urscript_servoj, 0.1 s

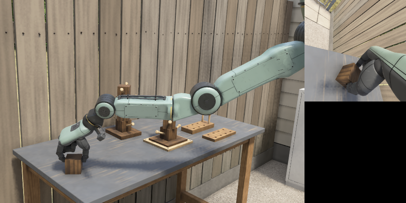R joints -53 52 37 -15 -50 -8, 600 628 52, 30 -17 -94, 49 87 0, 33, tips 19 19 149, 20 90 150, 8 53 84, -13 49 75. Torso joints 673. Camera -493 1048 569, 79 -56 -24, -57 -82 4
servoj([-0.9335, 0.9092, 0.6428, -0.2607, -0.8681, -0.1414])
rq_move(181)
set_thumb([0.019, 0.019, 0.149])
set_index([0.020, 0.090, 0.150])
set_middle([0.008, 0.053, 0.084])
set_ring([-0.013, 0.049, 0.075])
set_torso([0.673])

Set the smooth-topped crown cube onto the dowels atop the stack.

servoj([-0.9334, 0.9099, 0.6416, -0.2608, -0.8683, -0.1415])
rq_move(214)
set_thumb([0.020, 0.039, 0.145])
set_index([0.022, 0.071, 0.146])
set_middle([0.008, 0.053, 0.080])
set_ring([-0.013, 0.049, 0.072])
